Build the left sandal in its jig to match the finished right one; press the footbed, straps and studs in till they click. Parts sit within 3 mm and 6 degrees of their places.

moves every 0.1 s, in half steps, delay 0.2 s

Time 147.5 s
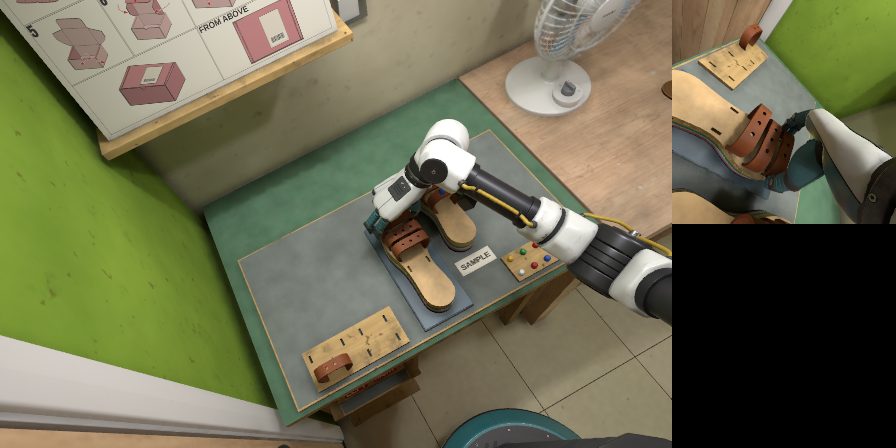C561 R502701354494599511411500454076t515502625i523593626m506593625r490542556l478542551e583665310

hold
hold
hold
R501498497
R501502497
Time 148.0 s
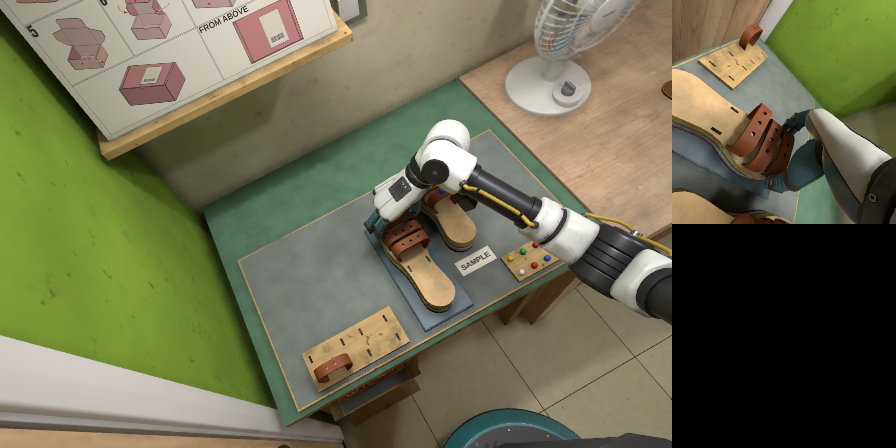C561 R502701354494599511411500454076t515502625i523593626m506593625r490542556l478542551e584666310

R501504497
R501502497
R503500498
R506498498
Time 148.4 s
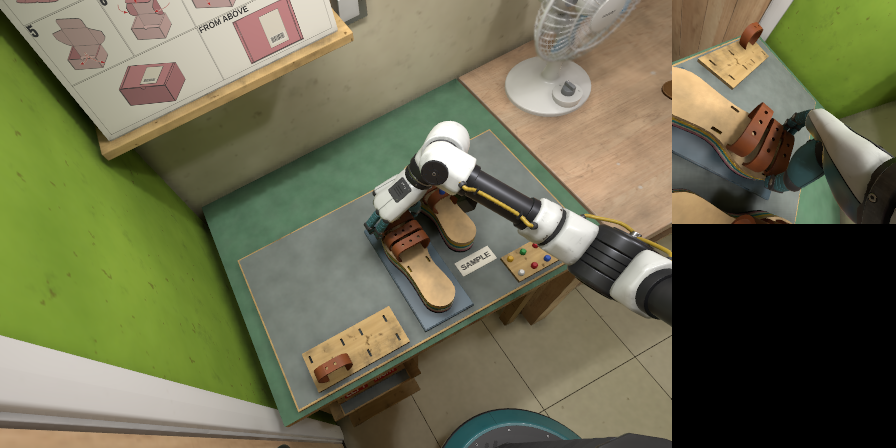C561 R502702354494599511411500454076t515502625i523593626m506593625r490542556l478542551e583666310

R505498497
R504498495
R500498493
R497498495497498499500
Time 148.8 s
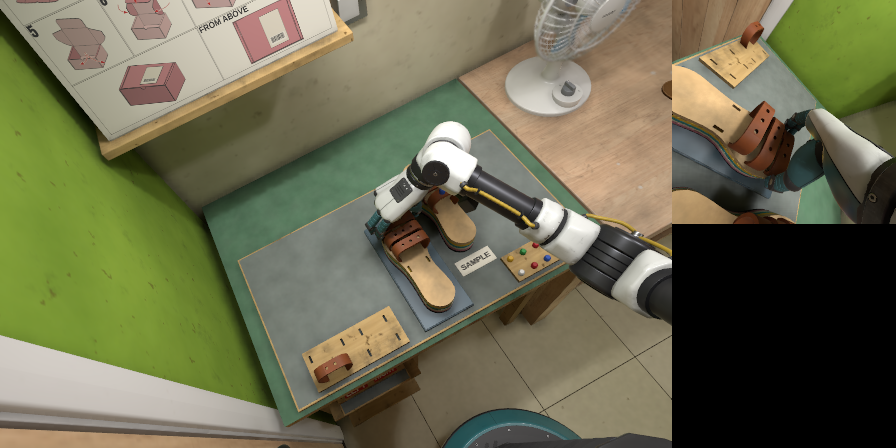C561 R503702354494599511411500454076t515502625i523593626m506593625r490542556l478542551e584666310

R498498497493498497500
R500498500489500495500
R499498503488500493500
R499498503488500493500
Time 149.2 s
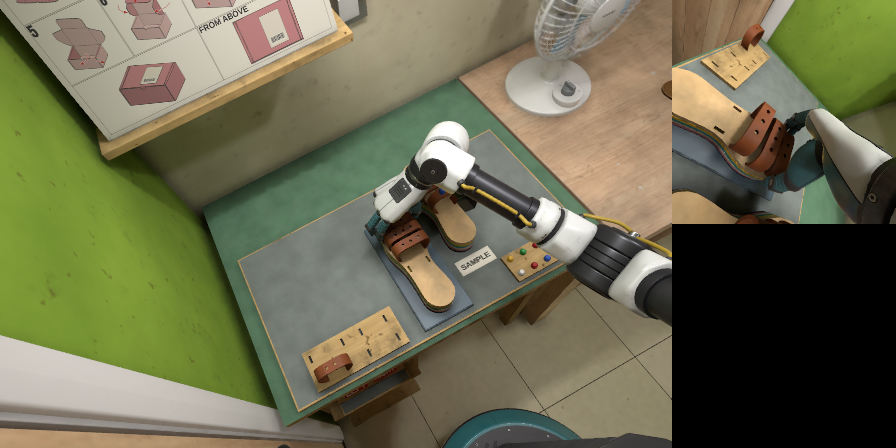C561 R502703354495600507411499454076t515502625i523592626m506592625r490542556l478542551e582665310

R498498501492500496500
R497498499495500496500
hold
R501496497
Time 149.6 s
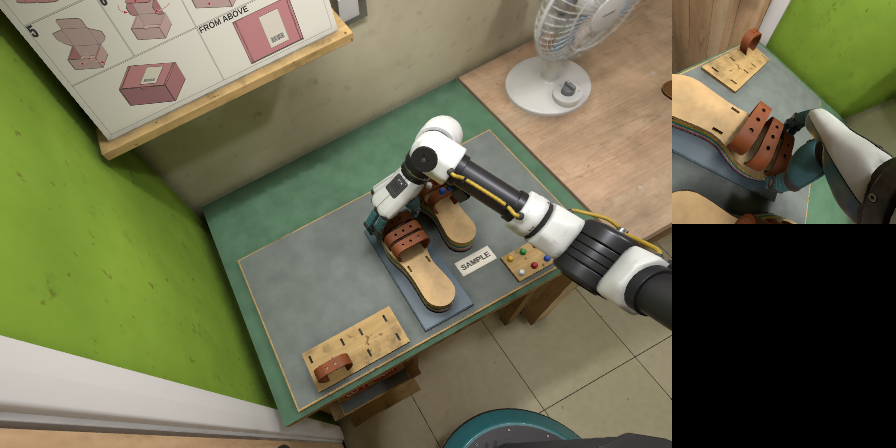C561 R502703355499600501411500454076t515502625i523592626m506592625r490542556l478542551e577663311

hold
hold
R501494497504500502500
R502492496505500504500
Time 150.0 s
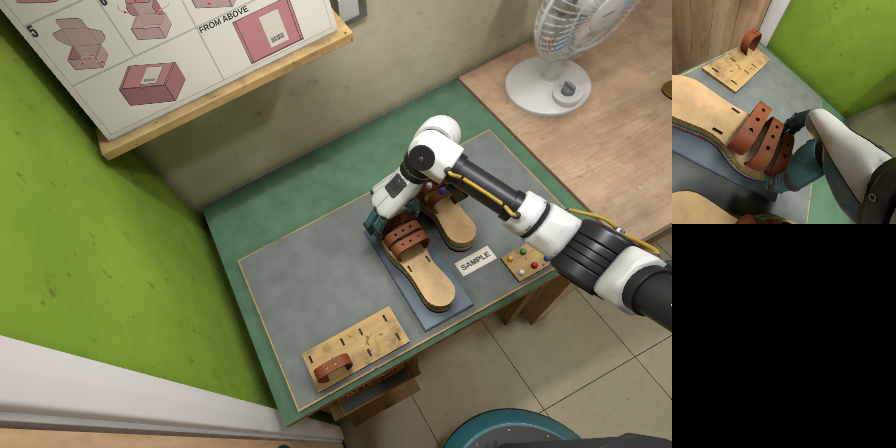C561 R502703355500600500411500454076t515502625i523592626m506592625r490542556l478542551e576662311

R502490496508500504500
R502488496508500504500
R503490493508500504500
R503488493509500506500
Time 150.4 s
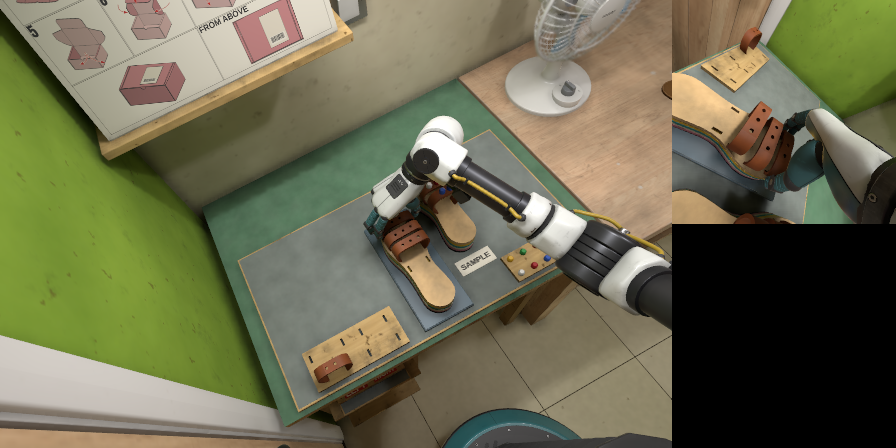C561 R502702355497600504411500454076t515502625i523592626m506592625r490542556l478542551e579663311

R503490493511500505500t499511500i500496500r500501500
R502490496508500504500
R502494496504500502500
hold
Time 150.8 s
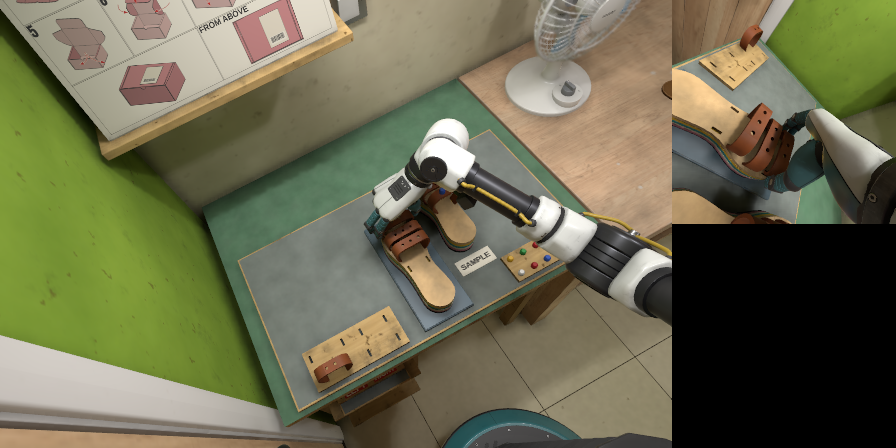C561 R502701354494599511411500454076t515502625i523592626m506592625r490543556l478542551e583665311

hold
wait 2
R501498497502502499500
R499502496
hold
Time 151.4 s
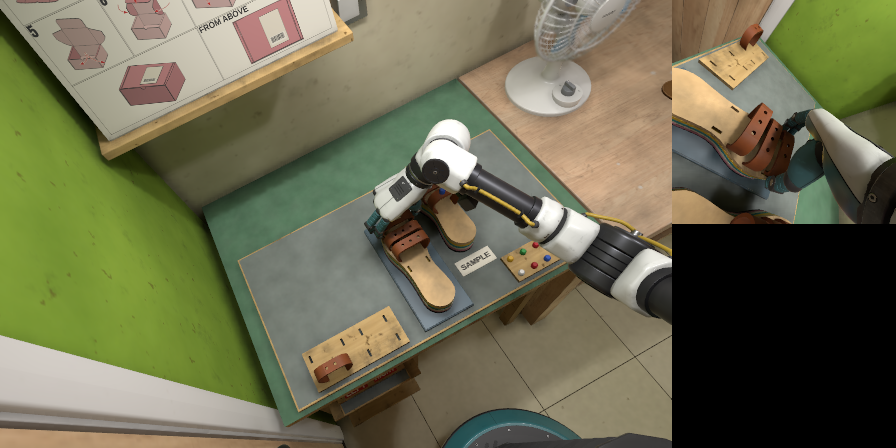C561 R502701354493599511411499454076t514502624i523592625m506592625r490543556l478542551e584666310

R499502496
R503500498
R507500500
R509498499
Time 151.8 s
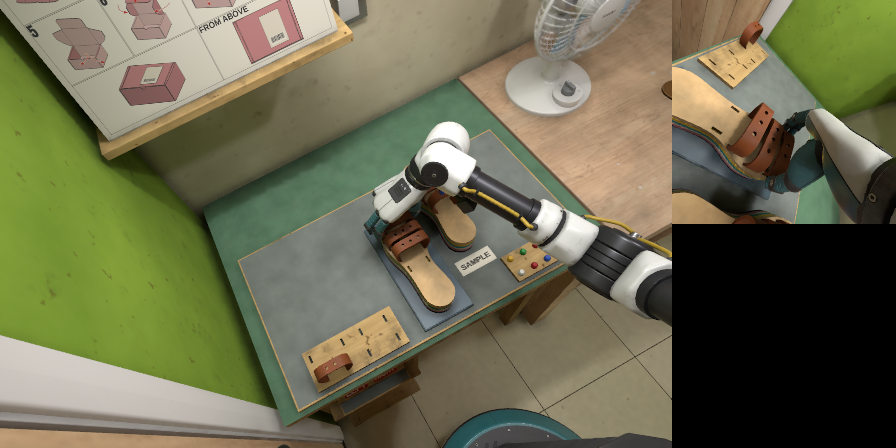C561 R502702354494599512411500454076t514502624i523592625m506592625r490543556l478542551e584666310

R506498494
R500496493
R496496493497500499500t501510501i500495501
R497496495493500497500
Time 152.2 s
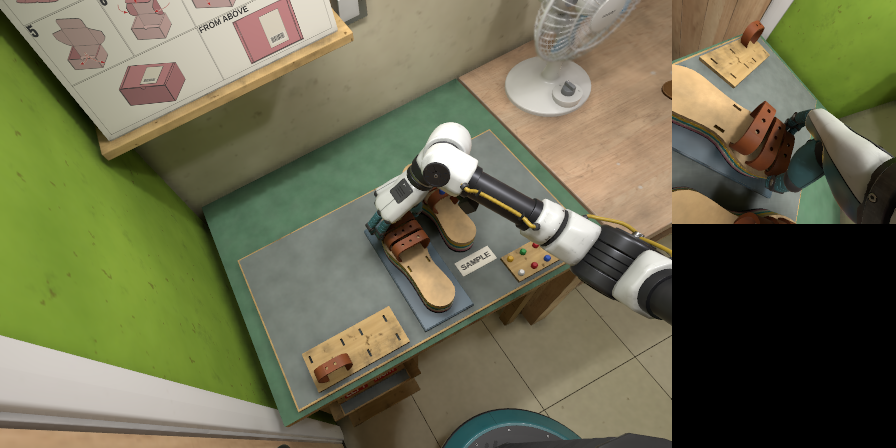C561 R503702354494599512411500454076t514502624i523593625m506593625r490543556l478542551e585666310

R502498499489500495500
R501500502488500493500
R499500503488500493500
R497500502489500495500
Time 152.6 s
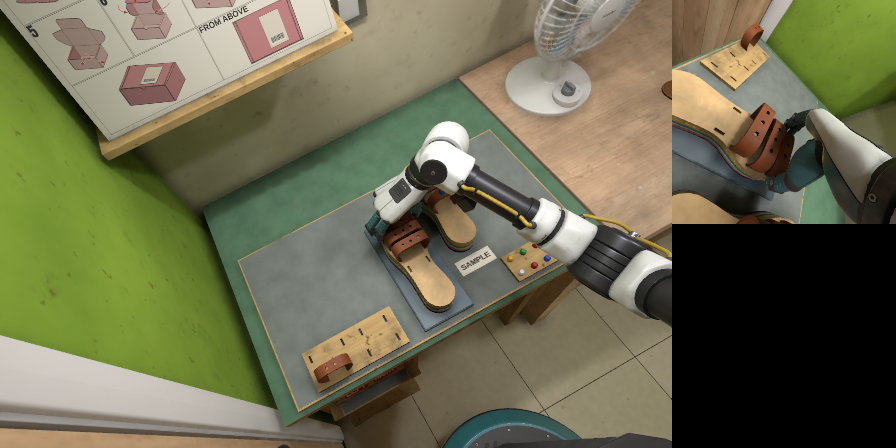C561 R503702354496600507411500454076t514502625i523592626m506592625r490543556l478542551e581665310

R498500501493500497500
hold
hold
hold
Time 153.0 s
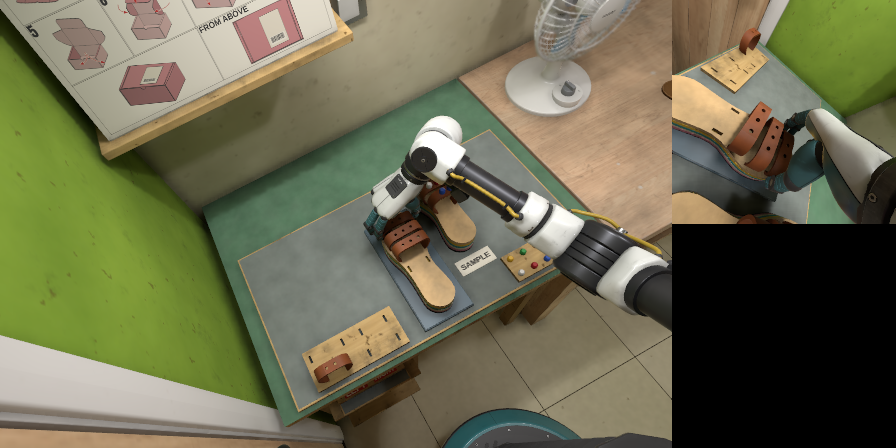C561 R502703355499600501411500454076t515501625i523592626m506592626r490543556l478542551e577663311

Rt502511500
hold
R502496499
hold
hold
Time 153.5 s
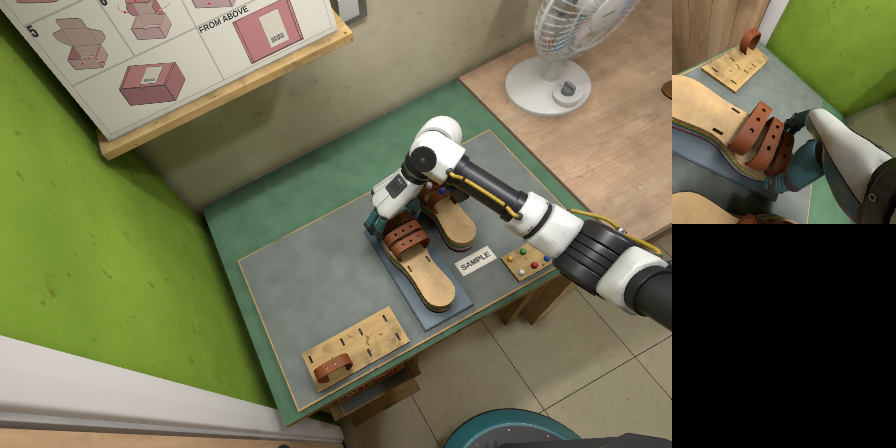C561 R502703355499600501411500454076t516502624i523592626m506592626r490543556l478542551e577663311

hold
Rt500506500i500498500m500497500
Rt500501500i500500501m500499500
Rt500498500i500502500m500502500
Rt500496500i500503500m500504500
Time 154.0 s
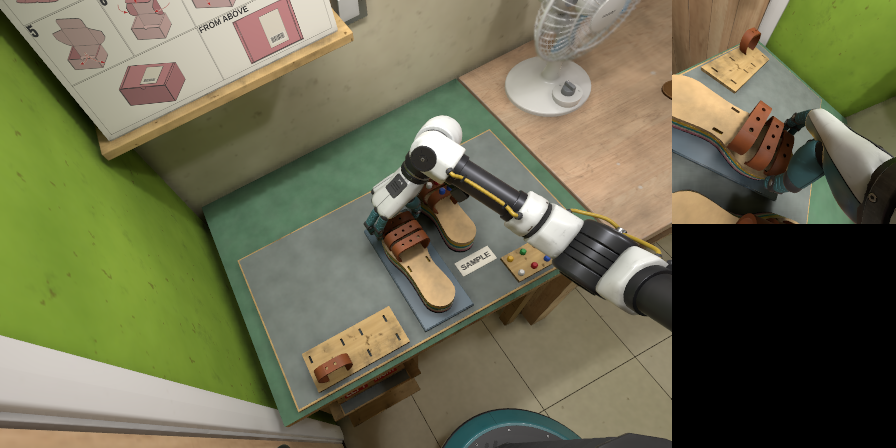C561 R502703355499600501411500454077t516501624i523593626m506593626r490543556l478542551e577663311

Rt500497500m500503500
Rt500497500r500499501l500499501
Rt500499500m500501500r500500503
Rr500499504l501498505
R501490497r500498507l501499504
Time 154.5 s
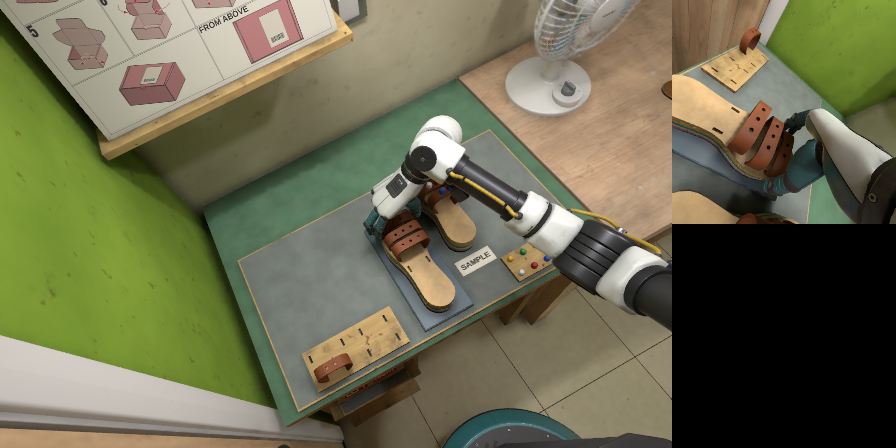C561 R502703355499600501411500454084t516497624i523596626m506596626r490542557l478541551e577663311

R502478496499500498500t499500500l501499506
R502468496499498498500t499513500i500490499m500489499r500499506l500499505
R502468496
R501474497t500512500i500491499m500488500
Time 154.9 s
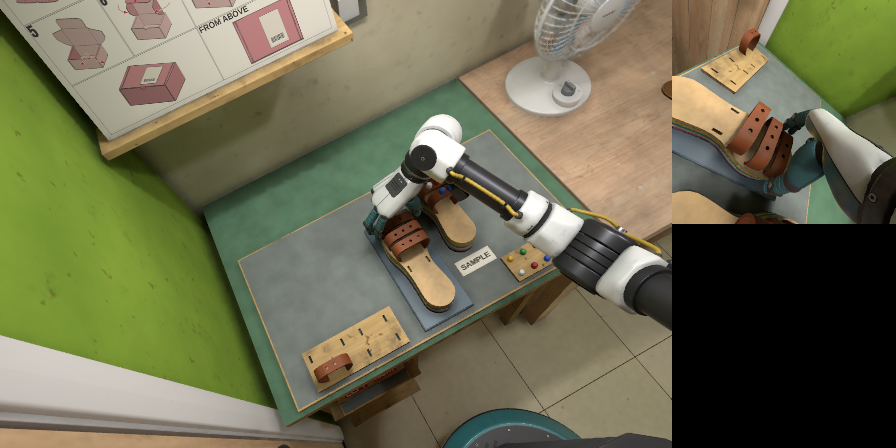C561 R502701355500600500411500454084t515497624i523596626m506596626r490540564l479540557e577662312

Rt500501500i501500500m500499500
Rt500506500i500497500m500496500r500500498l501500499
Rt500501500i500498500m500499500r500500499l501500500
Rt500505500i500495500m500496500l500500499
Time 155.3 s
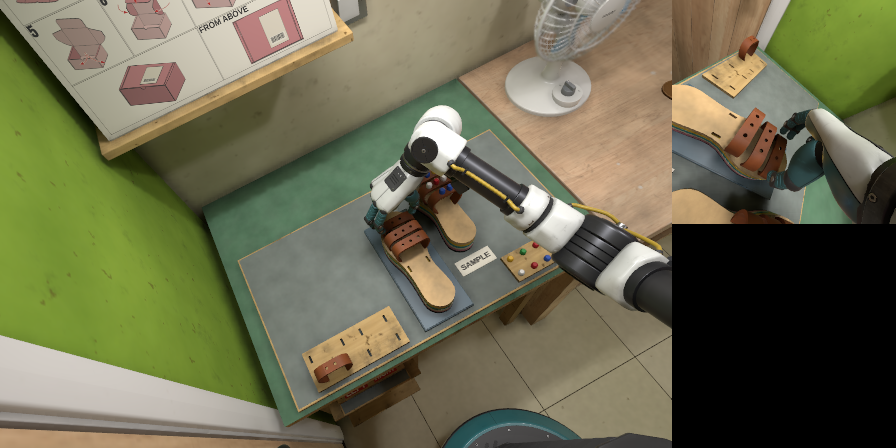C561 R502698355500600500411500454061t515509624i524586625m506584625r490540566l478539559e577661312

R502496496t500502500i500496500m500497500r500500501l500500501
R502498496t500504500i500498500m500498500
R502502496t500499500m500500501
R501506497t500499500i500499500m500499500
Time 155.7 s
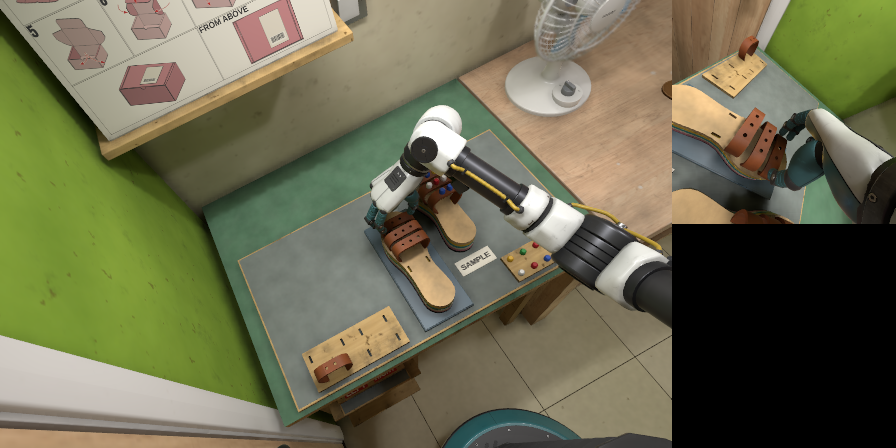C561 R502698355500600500411500454053t515513624i524581625m506581625r490540566l479539559e577661312

R501512497t500499500m500499500
R501514497
R503520498
R503524498
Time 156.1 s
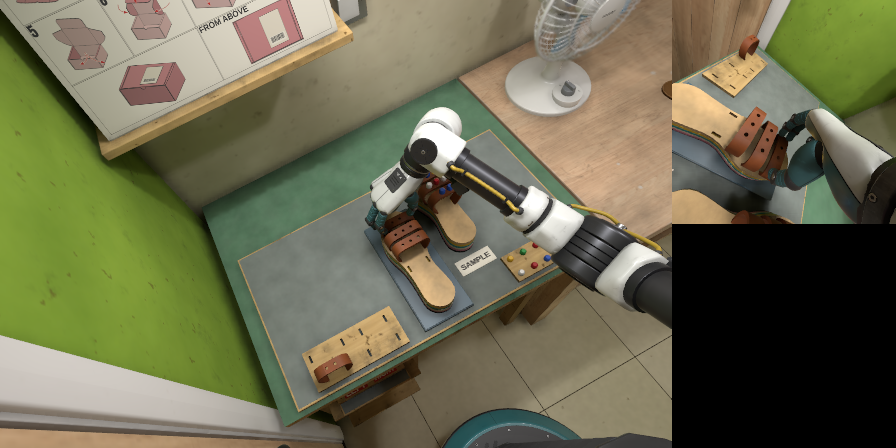C561 R502699355500600500411500454053t515512624i524580625m506581625r490540566l479539560e577661312

R504530499
R504532499t500502500m500500502
hold
Rt500504500i500498500m500500502
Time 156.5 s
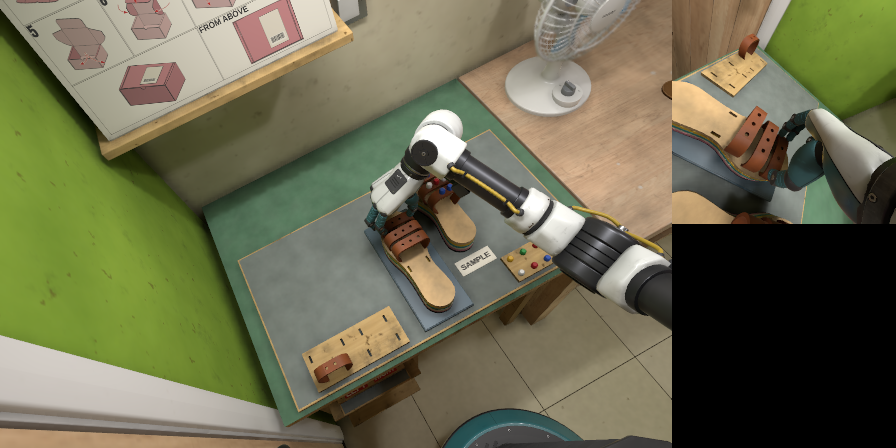C561 R502700355498600501412499453054t515512624i524580625m507580623r490540566l479539560e576661312

Rt500508500i500496500m500498501r500500498l500501498
Rr500500497l501500497
R503524498r500500498l501500498
R503500498t500503500i499500500m499501502
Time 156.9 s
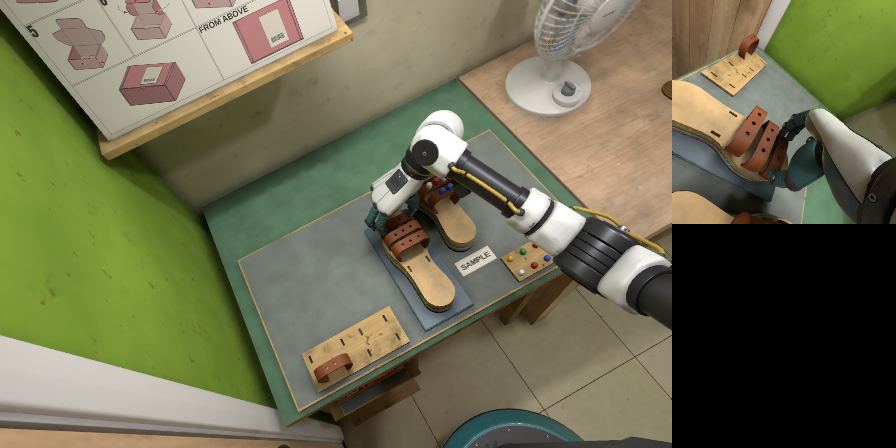C561 R502700355498600501411498453053t515512624i524580625m507581623r490540565l479539558e576661312

R500470493t500498500i500503500m499503502r500500501l500500501
R491442472t500483500i500515500m500516501r500500502l500500502
R476428446t500481500i500518500m500516500
R465448415
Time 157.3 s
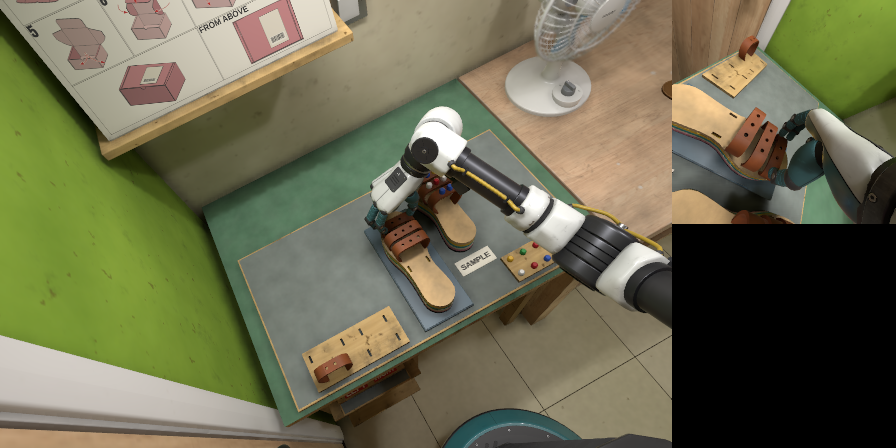C561 R501695354500600500411500454061t515510625i524585625m506586625r491540565l479539558e577661312

R455476396
R450496389i500501500
R449498390
R450498392500502500500
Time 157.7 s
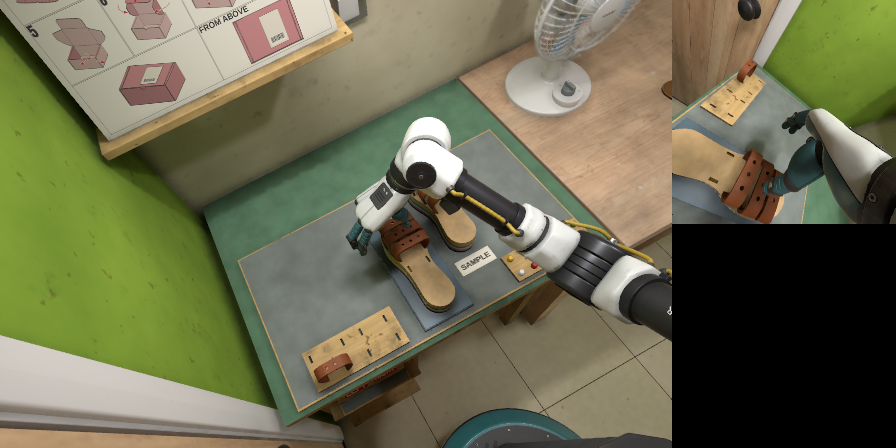C561 R493689335500600500411500454088t515495624i523598625m506598625r490540566l479539559e573668304

R450496392
R450498389
R450496389
R449496387
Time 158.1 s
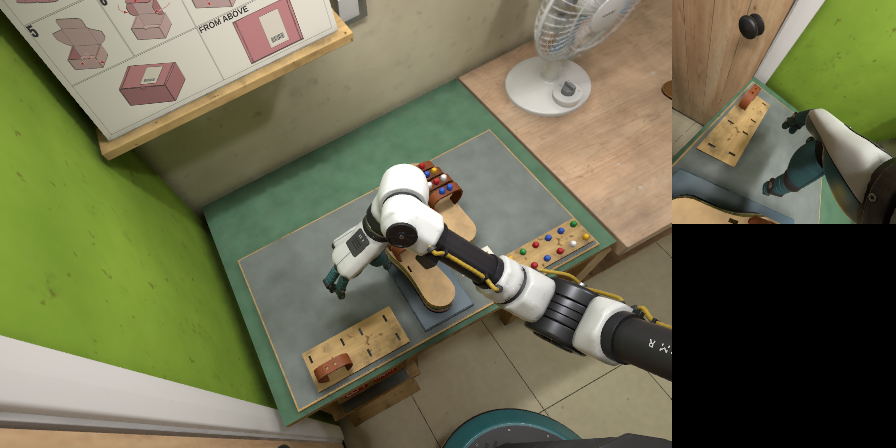C561 R483689314500600500411500455088t515495624i524598625m506598625r490540566l479539559e562675288

R450498392
R452512395
R455528403
R468544427
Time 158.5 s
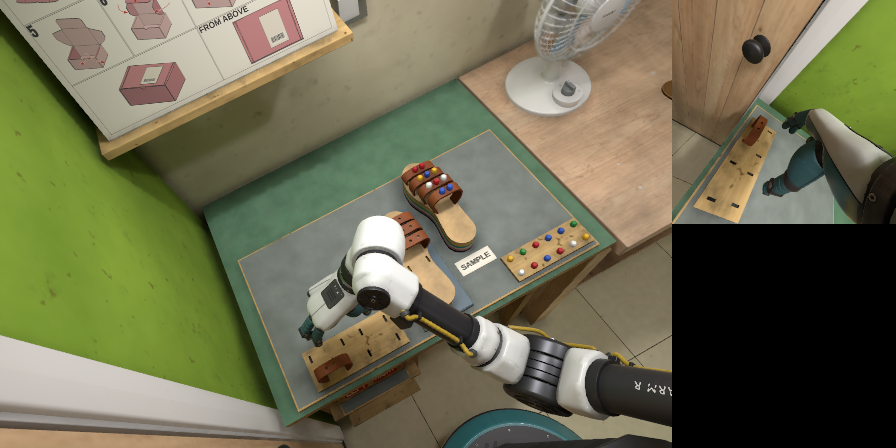C561 R472690292500600500411500455088t515495624i524598625m506598625r490540566l479539559e551677267

R481548457
R495534482
hold
hold
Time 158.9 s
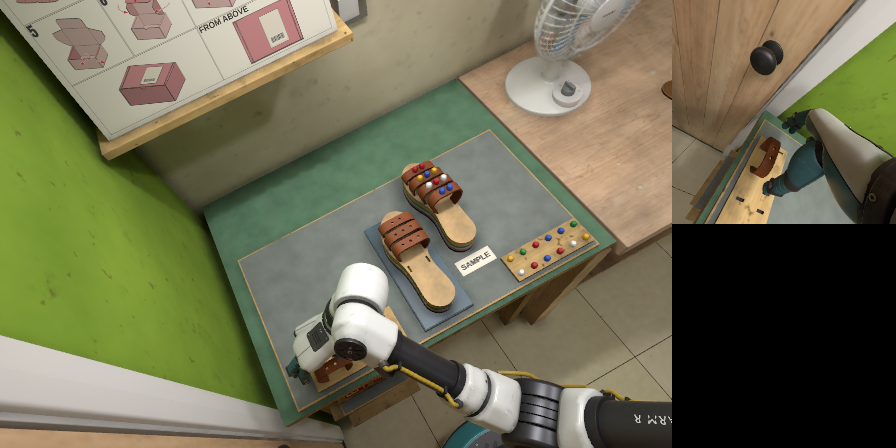C561 R468699282500600500411501455088t515495624i524598625m506598625r490540566l479539559e550678256

hold
hold
hold
R499516496
R499538496
